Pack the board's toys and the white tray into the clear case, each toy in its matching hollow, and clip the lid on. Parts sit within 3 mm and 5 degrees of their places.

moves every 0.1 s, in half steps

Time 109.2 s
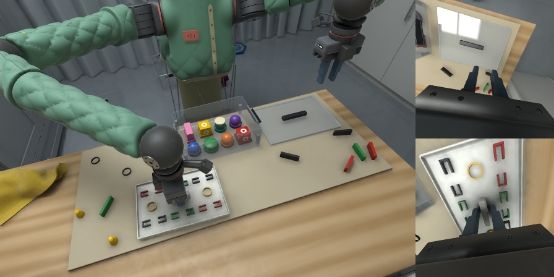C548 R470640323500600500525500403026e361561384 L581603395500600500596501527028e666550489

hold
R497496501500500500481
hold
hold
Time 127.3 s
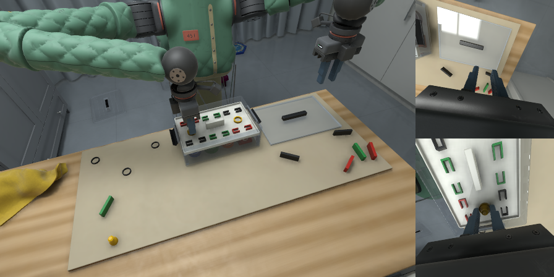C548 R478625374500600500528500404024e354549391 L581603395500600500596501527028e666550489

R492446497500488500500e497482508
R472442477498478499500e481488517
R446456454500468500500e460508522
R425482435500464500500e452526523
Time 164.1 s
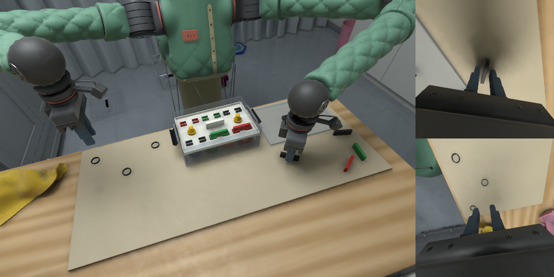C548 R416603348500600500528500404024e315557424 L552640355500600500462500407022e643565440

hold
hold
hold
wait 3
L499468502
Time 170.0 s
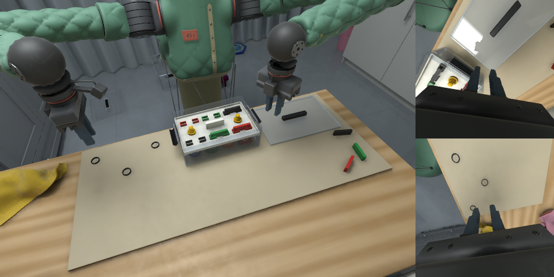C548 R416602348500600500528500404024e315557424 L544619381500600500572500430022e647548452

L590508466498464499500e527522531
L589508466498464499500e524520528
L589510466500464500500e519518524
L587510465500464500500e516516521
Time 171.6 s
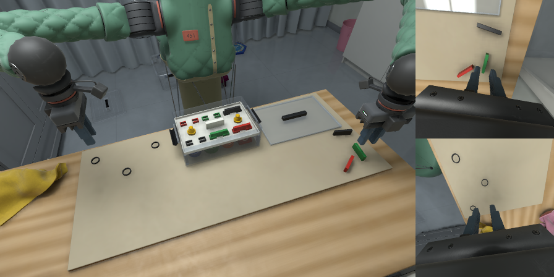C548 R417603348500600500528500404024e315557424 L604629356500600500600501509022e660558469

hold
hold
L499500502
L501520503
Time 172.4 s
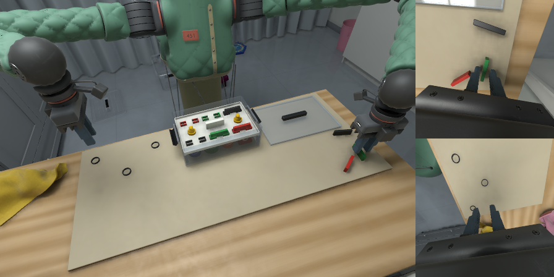C548 R417603348500600500528500404024e315557424 L604639356500600500600500509022e661562468

L499510504
hold
hold
L500498500500500500478
hold
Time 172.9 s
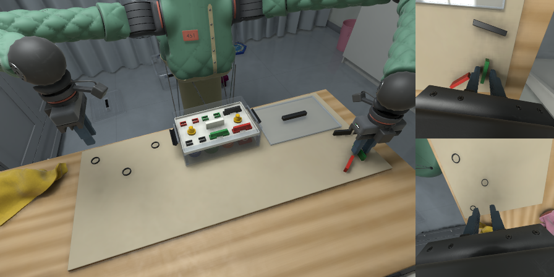C548 R416602348500600500528500404024e315557424 L604640356500600500600500509022e661563468

hold
hold
hold
hold
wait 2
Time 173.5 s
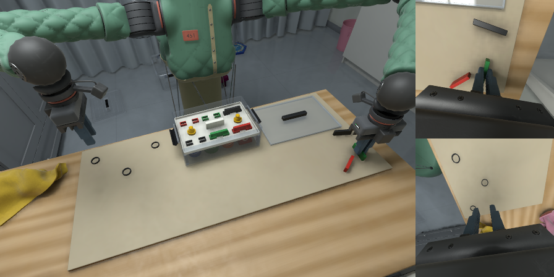C548 R417603348500600500528500404024e315557424 L604640356500600500600500509007e661563468

L492468506500506500500e491484488
L480438510500514500500
L454426518500524500500
L428432523500534500500
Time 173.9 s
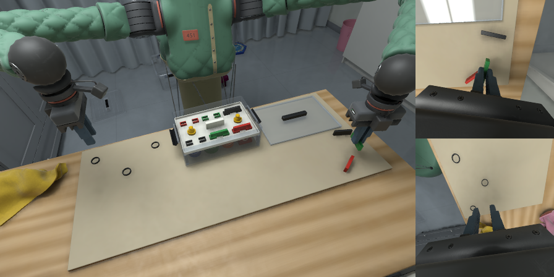C548 R417602348500600500528500404024e315557424 L599630358500600500600500499007e660558468

L407450529500538500500e477474469
L399466532500538500500e475476463
L395474533500536500500e472482458
L397480534502536501500e470486453
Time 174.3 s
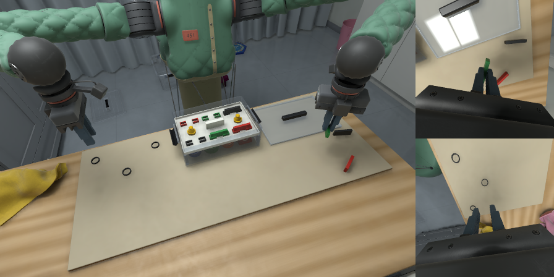C548 R416603348500600500528500404024e315557424 L575621365500600500595500468007e656553463

L392480534502538501500e467484450
L394480535500538500500e465484449
L397482534500536500500e463486449
L397482534499536502500e456486444
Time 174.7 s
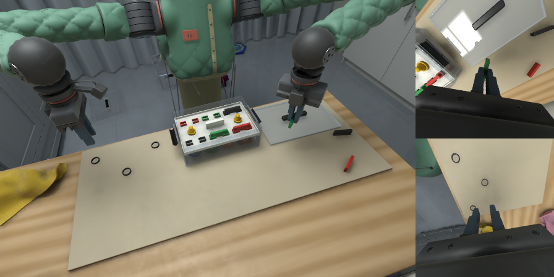C548 R416603348500600500528500404024e315557424 L551618372501600500582499442007e649548454

L394480535499538502500e454486444
L394480535499538502500e447488439
L397482534502536501500e444486438
L397482534502536501500e441484439
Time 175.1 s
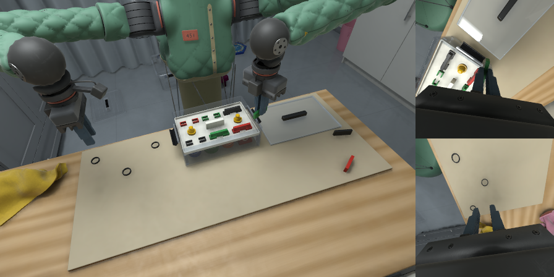C548 R416603348500600500528500404024e315557423 L528614379500600500562500422007e638544442

L394480535499538502500e437484439
L396482535499538502500
L394488535500538500500
L399500532500534500500e425500435
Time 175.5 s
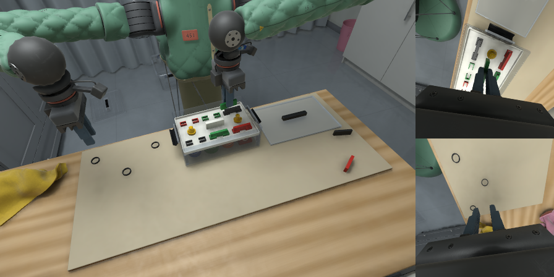C548 R416603348500600500528500404024e315557423 L507611385500600500541500409007e624540430

L416518528499526502500e435506445
L440532521499516502500
L467536514
L489530507
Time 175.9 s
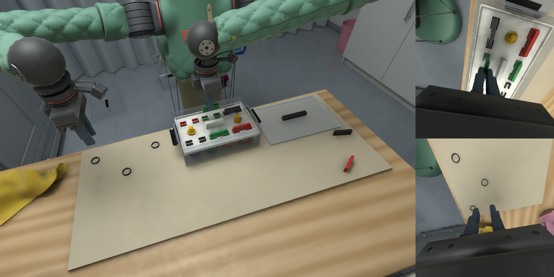C548 R416603348500600500528500404024e315557423 L493618390500600500528500404007e614541421

L499522504
L501514503500500500500
L501506503
L501504503
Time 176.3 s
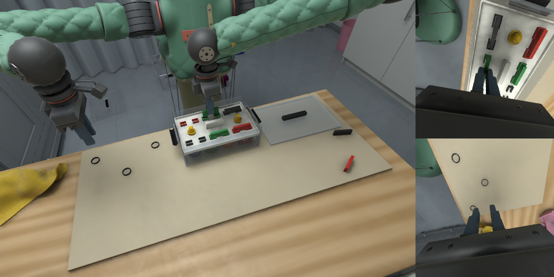C548 R416603348500600500528500404024e315557423 L493622390500600500528500404007e613543420

hold
L502500501
hold
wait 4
L501498503
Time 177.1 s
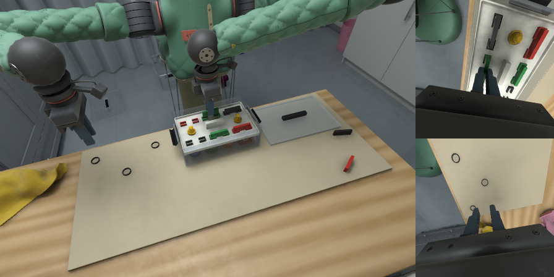C548 R416603348500600500528500404024e315557423 L493622390500600500528500404007e613544420

L501500503
L501504503
L501508503
L501508503
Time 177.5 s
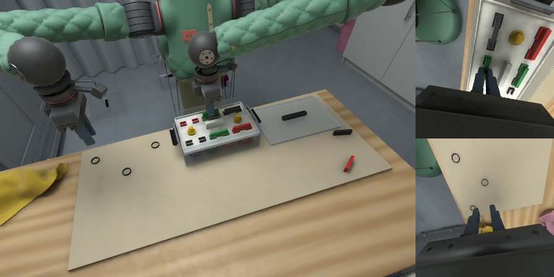C548 R416603348500600500528500404024e315557423 L493624390500600500528500404007e613544419

L502508501
L502508501
L501504503
hold
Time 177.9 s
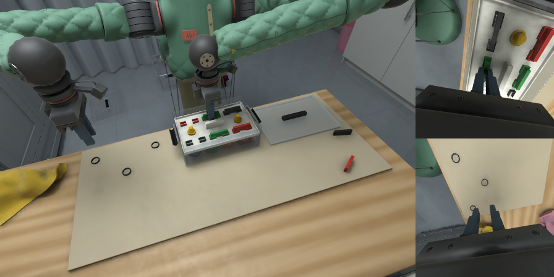C548 R416603348500600500528500404024e315557423 L493626390500600500528500404007e613546419

hold
L501498503500500500511
hold
hold
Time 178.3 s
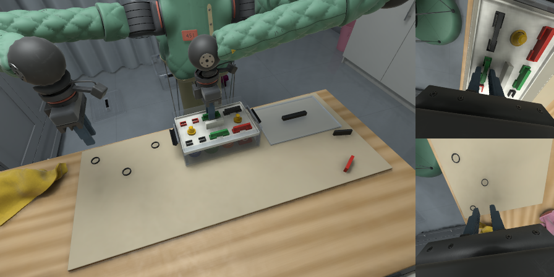C548 R416603348500600500528500404024e315557423 L493626390500600500528500404018e613546419

hold
L501496503500500500504
L506478500e501494503
L514450496e508480513
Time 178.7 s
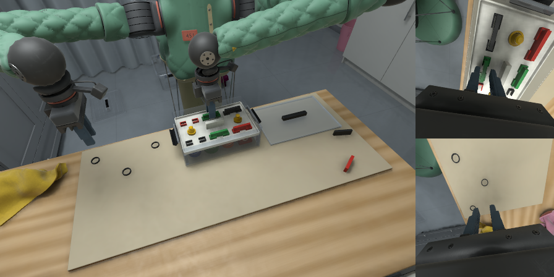C548 R416603348500600500528500404024e315557423 L493624390500600500528500404022e613544419

L539446484500496500500e529488525
L574460471500490500500e552498539
L597482460499486502500e562512545
L604498458500482500500
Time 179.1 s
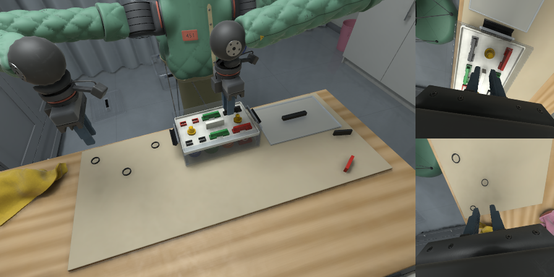C548 R417602348500600500528500404024e315557423 L510616382499600500535500407022e624542429

L603506456500480500500
L603508456500480500500e552526539
L605508456498482499500e545522539
L605506456498482499500e544522539
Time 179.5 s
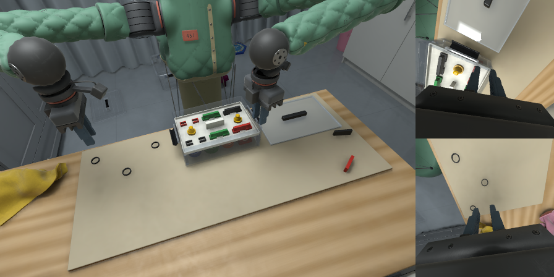C548 R416603348500600500528500404024e315557424 L530618373499600500547500412022e637547439

L605508456500480500500e539522535
L602506458501480498500
L603506456499480497500
L605508456498480499500
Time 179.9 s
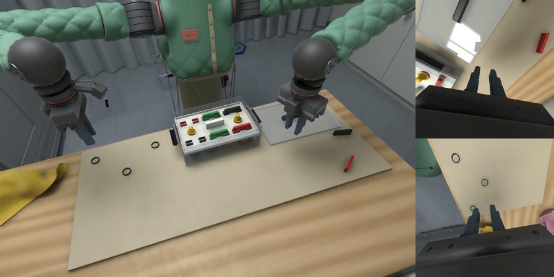C548 R416603348500600500528500404024e315557424 L552620363500600500560500420022e646551448

L605508456500482500500e522518523
L602506458500482500500
L605504456498480499500
L605508456498480499500
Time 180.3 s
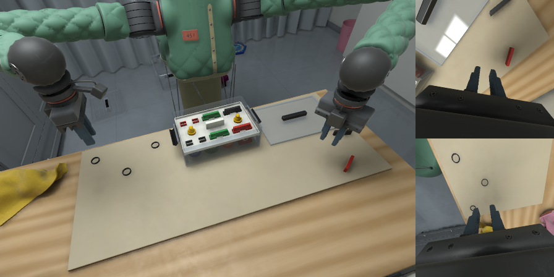C548 R416603348500600500528500404024e315557424 L575622353499600500571500429022e651555454

L594512461500484500500e506516502
L576518470501488498500e501514496
L550520479499492497500e497512490
L522524493
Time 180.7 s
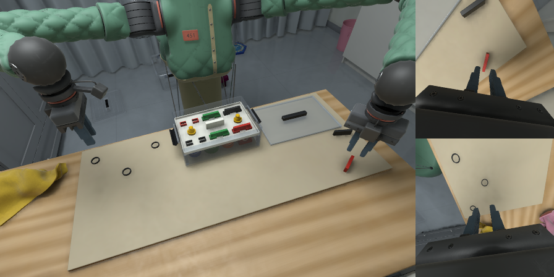C548 R416603348500600500528500404024e315557424 L592627346500600500578500437022e653558456

L504518499
L499510502
L499504502
hold
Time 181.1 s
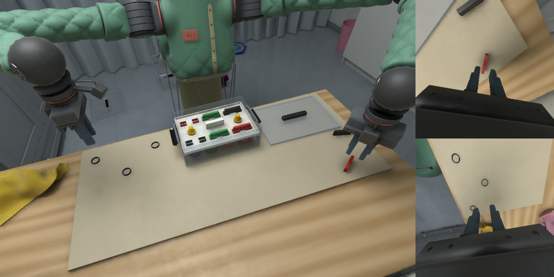C548 R416603348500600500528500404024e315557424 L592629346500600500578500437022e653559456

hold
L501500503
L501520503
L501540504
L501544504
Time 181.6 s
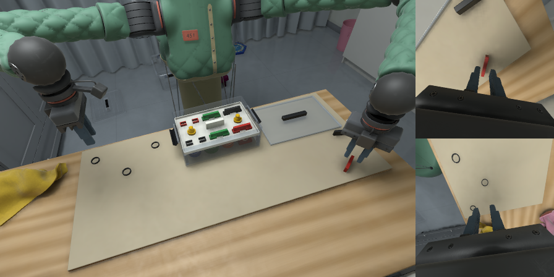C548 R416603348500600500528500404024e315557424 L592634346500600500578500437022e654561455

L501530503
L499518502
L499510502
hold
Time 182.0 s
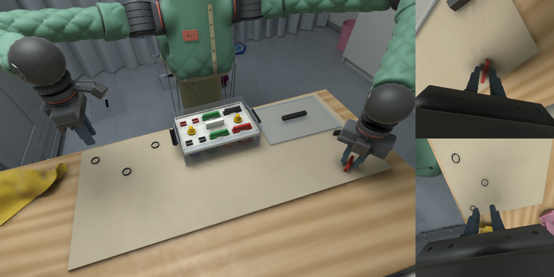C548 R416603348500600500528500404024e315557424 L592640346500600500578500437022e654564455

hold
L501496503500500500478
hold
hold
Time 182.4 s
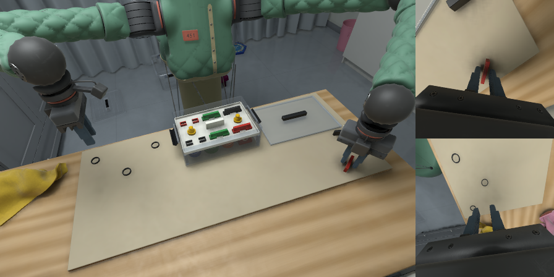C548 R416603348500600500528500404024e315557424 L592640346500600500578500437010e654564455

hold
hold
hold
L497468503e491484490
L490436505
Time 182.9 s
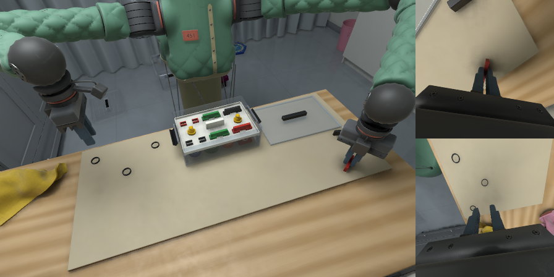C548 R417603348500600500528500404024e315557424 L592638346500600500578500437007e654562455

L466418513
L443420522500502500500
L422436528500508500500e478470477
L406454531499514502500e473474469
